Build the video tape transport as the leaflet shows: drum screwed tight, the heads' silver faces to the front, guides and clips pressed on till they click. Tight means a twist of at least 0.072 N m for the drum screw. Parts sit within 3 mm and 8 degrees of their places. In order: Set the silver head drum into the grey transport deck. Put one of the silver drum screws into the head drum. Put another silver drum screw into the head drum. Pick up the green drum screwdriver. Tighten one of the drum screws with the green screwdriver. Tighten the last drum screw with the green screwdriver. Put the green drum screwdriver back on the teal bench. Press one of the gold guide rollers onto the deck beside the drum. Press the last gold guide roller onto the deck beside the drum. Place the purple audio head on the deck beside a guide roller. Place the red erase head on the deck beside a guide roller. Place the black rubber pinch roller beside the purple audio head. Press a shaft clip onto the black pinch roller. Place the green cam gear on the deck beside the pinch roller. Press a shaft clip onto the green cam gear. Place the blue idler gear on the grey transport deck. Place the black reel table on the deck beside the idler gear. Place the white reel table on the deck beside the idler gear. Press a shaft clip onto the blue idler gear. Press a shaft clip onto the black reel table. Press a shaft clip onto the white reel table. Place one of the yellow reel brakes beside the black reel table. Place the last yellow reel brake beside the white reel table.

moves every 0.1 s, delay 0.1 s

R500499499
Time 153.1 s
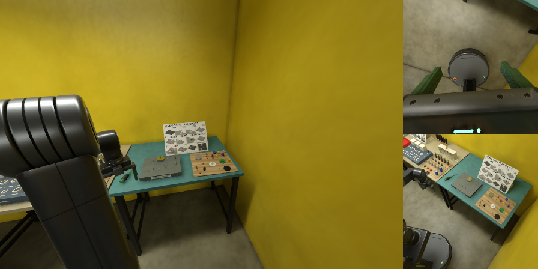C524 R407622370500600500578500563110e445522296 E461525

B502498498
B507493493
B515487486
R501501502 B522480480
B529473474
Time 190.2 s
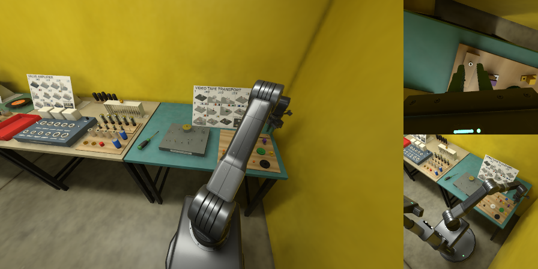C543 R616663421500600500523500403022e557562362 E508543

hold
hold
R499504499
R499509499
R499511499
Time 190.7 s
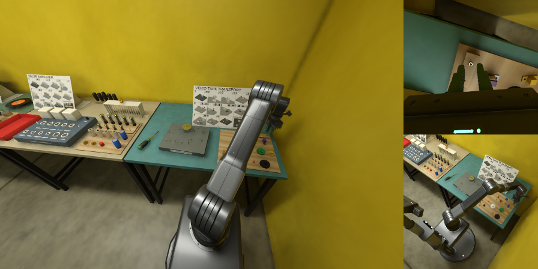C543 R615664421500600500523500403022e557562362 E508543

R499510499
R499508499
R499505499
R499502499
hold
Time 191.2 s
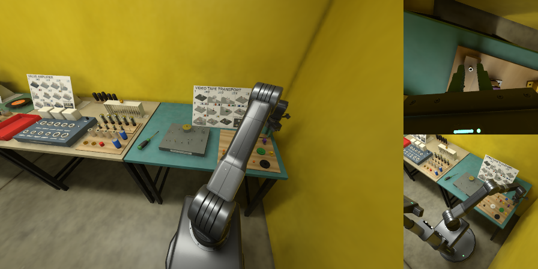C543 R615669421500600500523500403022e558565364 E508543

R499499499500500500478
hold
hold
hold
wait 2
R499491499
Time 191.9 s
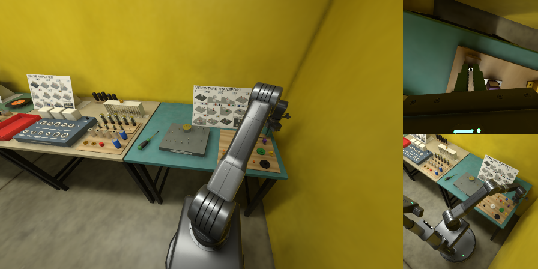C543 R615669421500600499523499403008e558565364 E508543

R496484499
R482480501
R465480502500499500500
R454483503
R449488503500498500500
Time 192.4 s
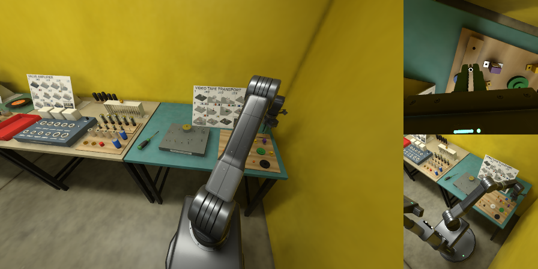C543 R605661422500600500524500403008e553558362 E508543

R448491503500498500500
R447492503500498500500
R447492503
R447492503500498501500
R448493503500498501500
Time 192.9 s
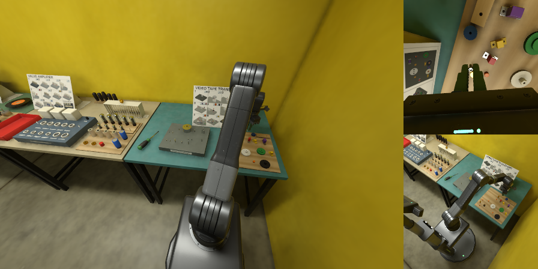C543 R577656424501600500527500404008e536546360 E508543

R448493503500498500500
R447492503500498500500
R447492503
R448492504500499501500
R448493503500498501500
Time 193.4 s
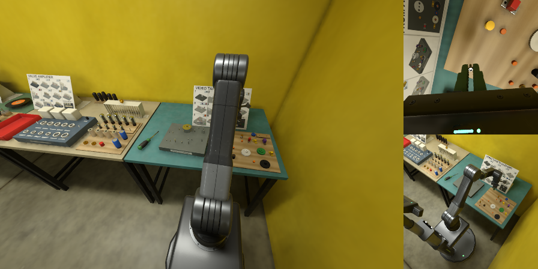C543 R548653426500600500530500405008e521540357 E508543

R448493503500498500500
R448492503500498500500
R448492503500498501500
R448492503500498501500
R448493503500498500500
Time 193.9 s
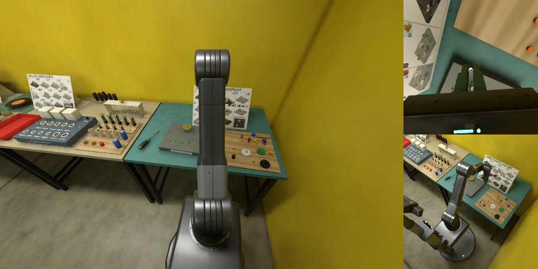C543 R520649429500600500534499406008e507536355 E508543

R448493503500498500500
R449493503
R449492503500498501500
R449493503
R449493503501498500500
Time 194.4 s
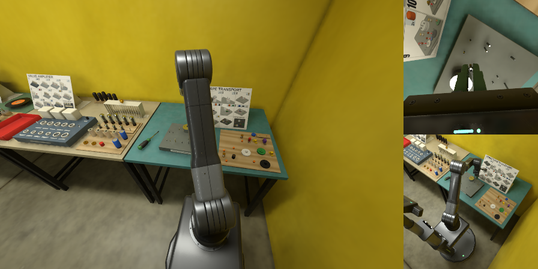C543 R491645431500600499537499407008e493536353 E508543

R450497503501498500500
R455502503
R472511502500499501500
R491517500
R500513499
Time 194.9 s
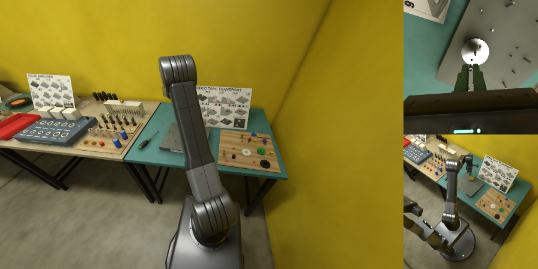C543 R469647433500600500540500408008e482540354 E508543

hold
hold
hold
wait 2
R502499499
R503499498
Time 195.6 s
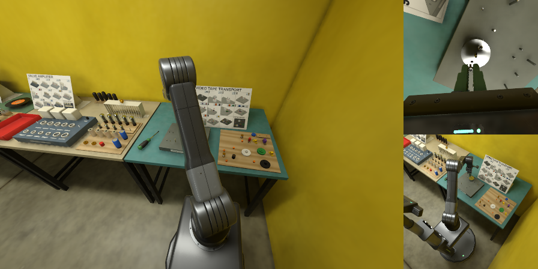C543 R469650433500600500540500408008e481541356 E508543

hold
hold
hold
R501502499
R501504498
R501505498
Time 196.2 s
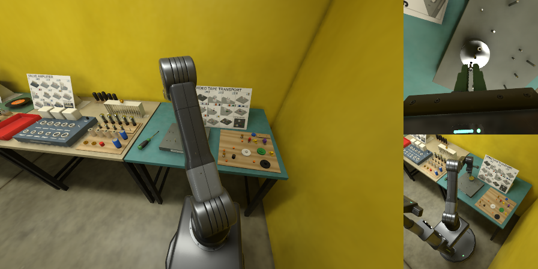C543 R470651433500600500540500408008e481541356 E508543

R500505498
R500506498
R501505499
R501503499
hold
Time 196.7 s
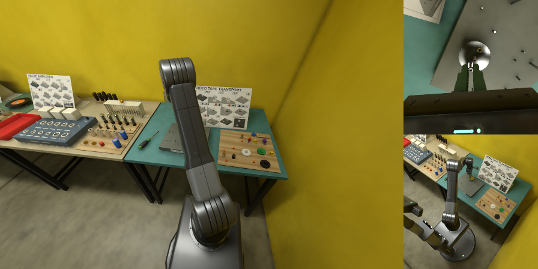C543 R470654432500600500540500408008e481542357 E508543

hold
hold
R501501500
R501504501
R501504500
R501503499
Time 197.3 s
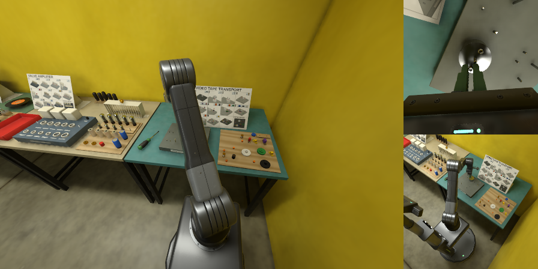C543 R470656433500600500540500408008e481543358 E508543

R501502499
R501502499
R501501499
R501500499
hold
hold
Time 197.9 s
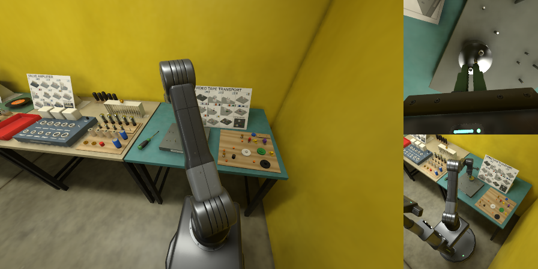C543 R470657433500600500540500408008e481544358 E508543

R501500499500518500500
R501500499500536500500
R501500499500542500500
R501500499500542500500
R501500499500542500500
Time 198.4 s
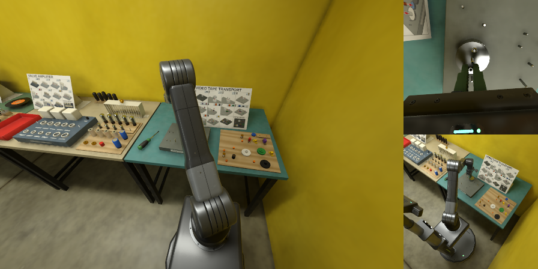C543 R470657433500600500498500400008e481544358 E508543

R501500499500543500500
R501500499500543500500
R501500499500539500500
R501500499500524500500
hold
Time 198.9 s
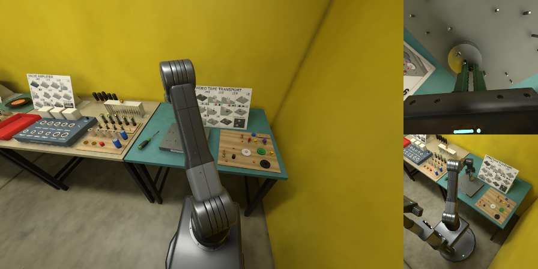C543 R470657433500600500428500431008e481544358 E508543

hold
R501500498500500500500
hold
R501500498500500500514
R501500499500499500510
hold
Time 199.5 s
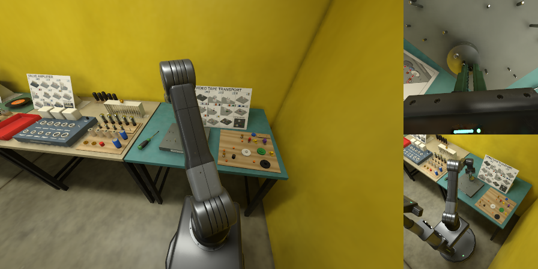C543 R470657433500600500422500437008e481544358 E508543

hold
hold
hold
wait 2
R500492499
R499486498500499500500
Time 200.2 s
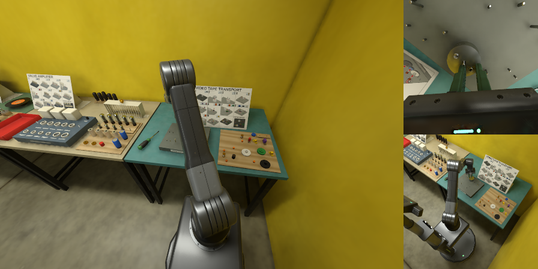C543 R470657433500600500423500436018e481544358 E508543

R493484495500492500500
R486487493500485500500
R481493491500482500500
R478497490500481500532
R477500489500481500500
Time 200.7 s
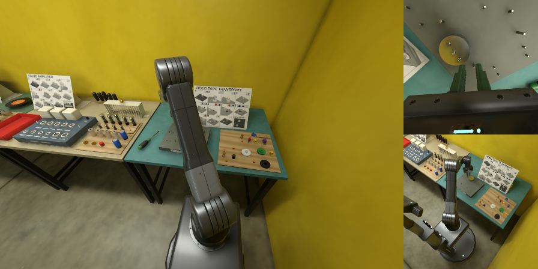C543 R463651430500600500439500421018e479541355 E508543

R478501490500481500500
R478502490500482500500
R477502490500482501500
R478502490500481501500
R478502490500481500500
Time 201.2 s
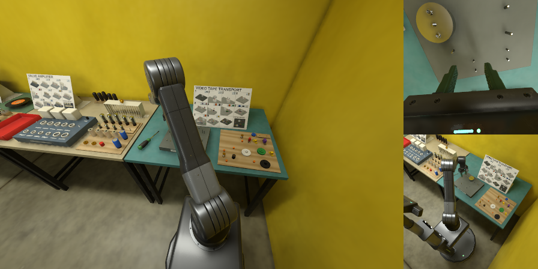C543 R450652425500600500471500404050e472541352 E508543

R478502490500482500500
R478502490500482500500
R478502489500481501500
R478502489500481501500
R478502490500481500500
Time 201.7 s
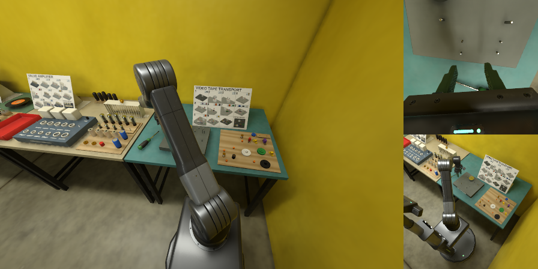C543 R437654420500600500507500400050e466542349 E508543

R478503490500482500500
R478503490500482500500
R478502490500481500500
R477501490500481501500
R477502490500482501500
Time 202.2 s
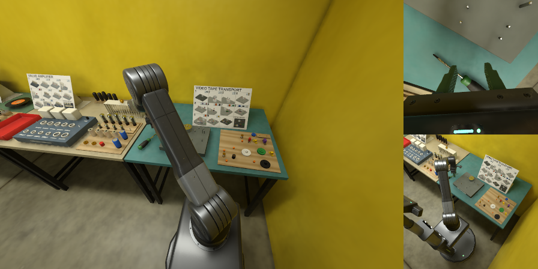C543 R425655415501600500542499409050e459544347 E508543

R478502490500482500500
R478502489500481500500
R478502490500481501500
R478502490500481501500
R478503490500482500500
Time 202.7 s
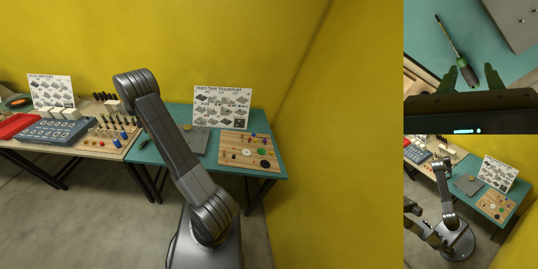C543 R412657410500600500571500430050e453547344 E508543

R478504490500482500500
R482506491500484500500
R487508493500488500500
R494506496500494500500
hold
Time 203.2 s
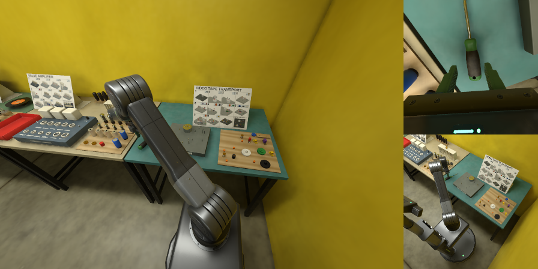C543 R402661406501600499588499453050e447551343 E508543

hold
hold
R501507494501499501500
R502516490501497501500
R501520491500497500500
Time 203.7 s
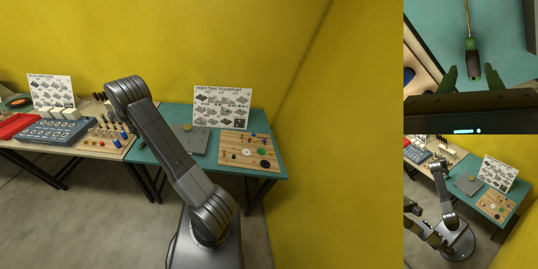C543 R402664405500600500589500454050e446551343 E508543

R501521494
R501521497
R502518499
R501510499
hold
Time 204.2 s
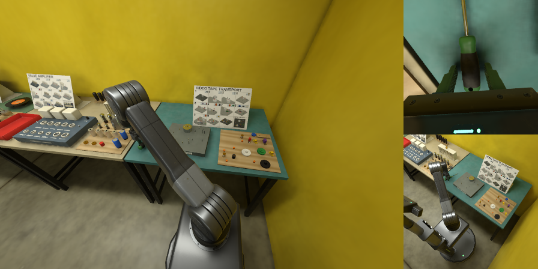C543 R402675403500600500590500456050e443556344 E508543

hold
R501498499500500500460
R501499500500500500460
R501499500500500500460
hold
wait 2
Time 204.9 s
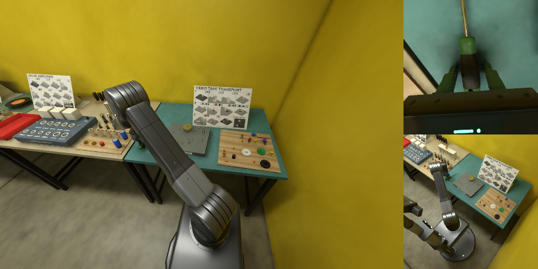C543 R402675403500600500590499456050e443556345 E508543

hold
R501499499500500500464
hold
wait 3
R500492499
R500483499500499501500
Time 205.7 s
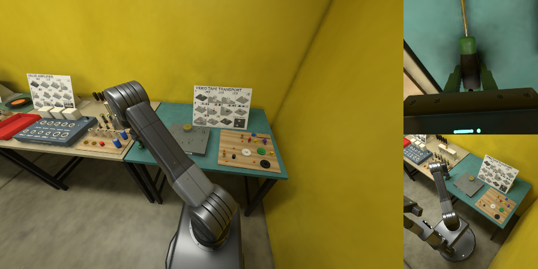C543 R402674403501600499590499456033e443556345 E508543

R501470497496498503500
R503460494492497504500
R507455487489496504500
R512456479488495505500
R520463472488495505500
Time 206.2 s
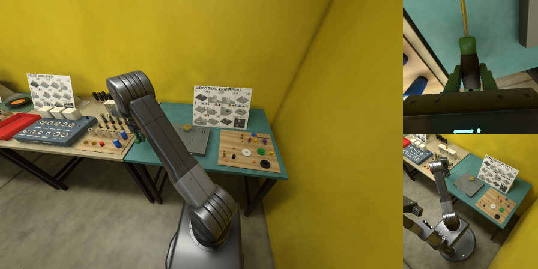C543 R404656399495599487592500461033e449548342 E508543

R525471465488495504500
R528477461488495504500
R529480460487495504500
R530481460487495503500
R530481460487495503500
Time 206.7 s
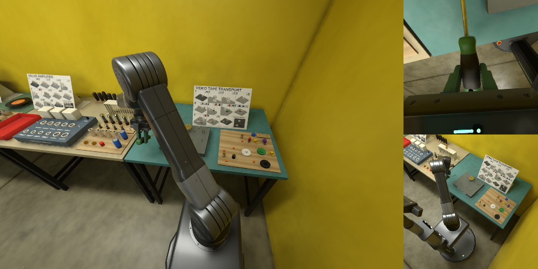C543 R418642380488593464595500470033e462535335 E508543

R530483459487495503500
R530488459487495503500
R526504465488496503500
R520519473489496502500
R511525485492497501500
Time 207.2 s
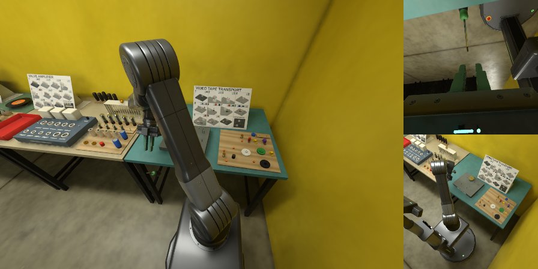C543 R432639360487582444597500478006e471528331 E508543

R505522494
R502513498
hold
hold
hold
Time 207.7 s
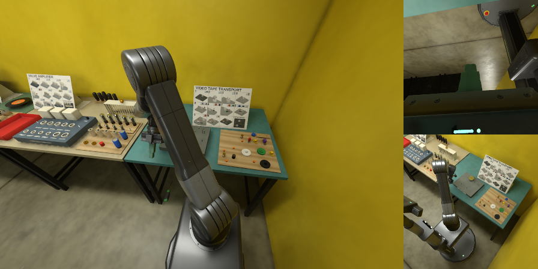C543 R434647357487579439598500480000e469532335 E508543

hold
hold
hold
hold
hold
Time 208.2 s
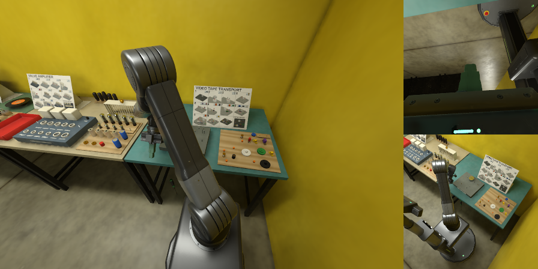C543 R434646357487579439598500480000e469532335 E508543

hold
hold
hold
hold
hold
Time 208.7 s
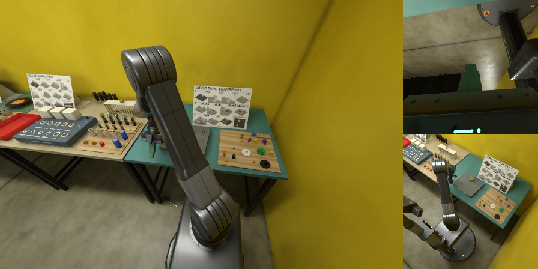C543 R434646357487579439598500480000e469532335 E508543

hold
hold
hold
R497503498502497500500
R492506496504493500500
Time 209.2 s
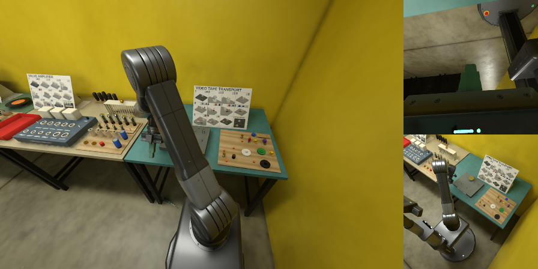C543 R434647357488579440598500480000e468532335 E508543

R487509494507489501500
R484511492508486501540
R482511491509485501540
R481511492509484502540
R481511491509484502540
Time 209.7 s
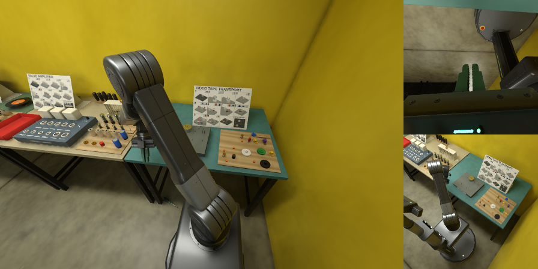C543 R425652354500586450600502504016e461533331 E508543

R480510491508484502523
R480509490508484503500
R480508490508485503500
R480508489508485503500
R479508488508484503500
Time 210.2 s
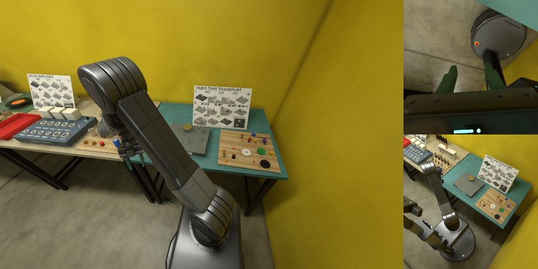C543 R414658349509593465594504535050e452535324 E508543

R478507487507484503500
R478507487507484503500
R478508487507484504500
R477510486507484504500
R475514486506484505500
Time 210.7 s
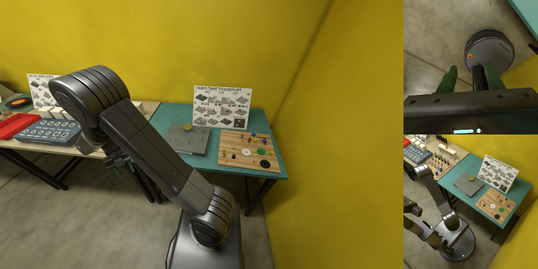C543 R401663342512598482578502562050e444537315 E508543

R474519486506484506500
R473526488507484506500
R473532489507485507500
R474539491505488508500
R478544494504490508500
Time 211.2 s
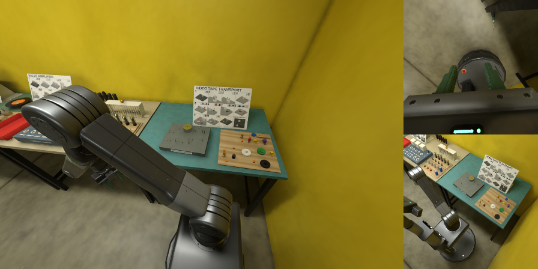C543 R386677336505600497556500583050e433544308 E508543

R483548499504493508500
R488550502503495508500
R494551504502497507500
R498551506502499507500
R500551507502500507500
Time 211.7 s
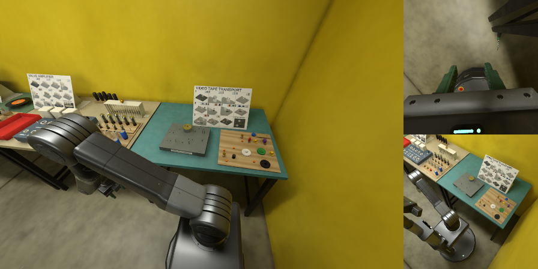C543 R378704336492600502547502588050e419562308 E508543

R503551507502500507500
R506550506502499508500
R508550505502499508500
R511549505503499507500
R513549504503499507500
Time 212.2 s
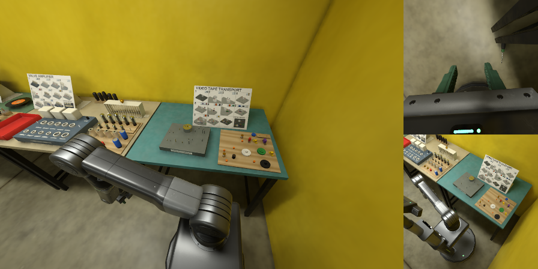C543 R380733339479598506545504589050e410584313 E508543

R516548502502499507500
R518545502503500507500
R516536502503500506500
R513525501502499505500
R507512500
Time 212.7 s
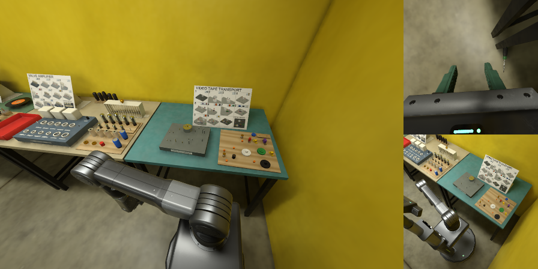C543 R388756340468594510543505590050e405608317 E508543

R503503500
hold
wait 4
R500500501
hold
hold
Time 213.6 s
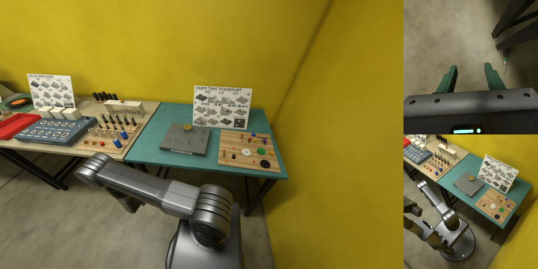C543 R389758340466594510542505591050e405612318 E508543

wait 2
R500502500
R500506500e500506500
R501509500e500510499
R501512500e500513499
R500514500e500516500
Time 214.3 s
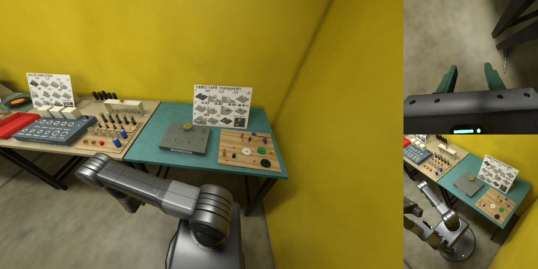C543 R389758340466594510542505590050e405613318 E508543

R500518500e500519500
R501521500e500522500
R501524500e500525500
R500525500e500526500
R500527500e500527499
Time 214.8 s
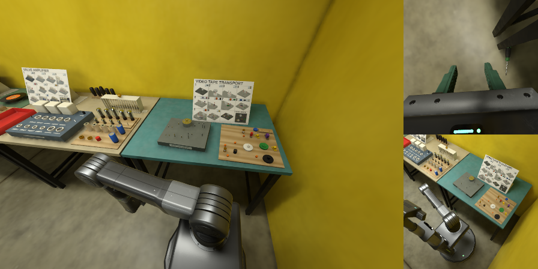C543 R389758340466594510542505590050e405612318 E508543

R501524500e500526499
R501522500e500523500
R500522500e500523500
R500522500e500523499
R500521500e500522499
